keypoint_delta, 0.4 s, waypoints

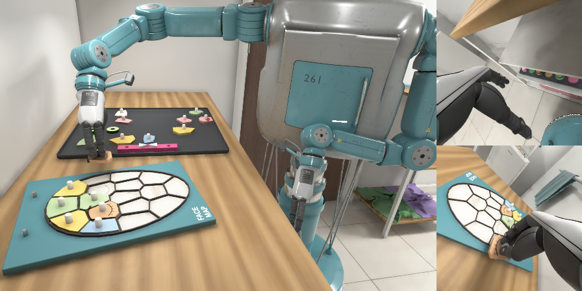R -262 306 602, 0 100 0, 17 0 -99, 4, tips 15 36 125, 24 55 126, 7 55 125. L 250 500 662, 4 99 12, 31 -13 94, 96, tips 15 12 123, 21 -106 124, 4 -106 125. Base. Camera 1181, 2 42 91, 100 -6 0

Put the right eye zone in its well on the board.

R524515431501500493498500502t500508498i499496499m500496498 L500500500 B500500500
